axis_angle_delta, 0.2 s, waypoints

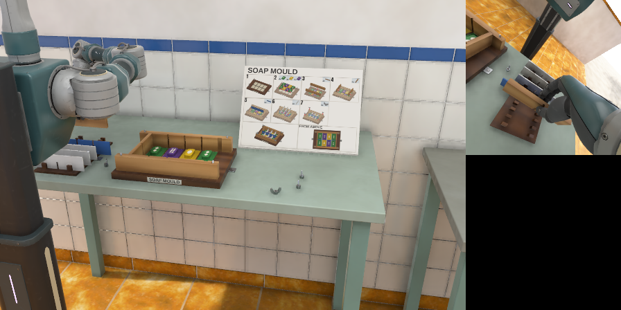R 490 145 134, 1 0 -100, -100 1 -1, 7, tips 15 36 124, 23 58 125, 6 58 126, -10 42 56, -22 42 51. Base. Camera -875 -705 669, 89 20 -42, 22 -98 -1

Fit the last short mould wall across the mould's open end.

position: -0.1 -0.1 0.1; rotation: 0.73 -0.67 -0.16 0.1; gripper: 0.0; thumb: 0.1 1.3 -0.4; index: -0.1 -0.6 -0.2; middle: 0.0 -0.8 -0.3; ring: 0.0 0.0 0.0; little: 0.0 0.0 0.0
base: -1.4 -0.2 -4.1
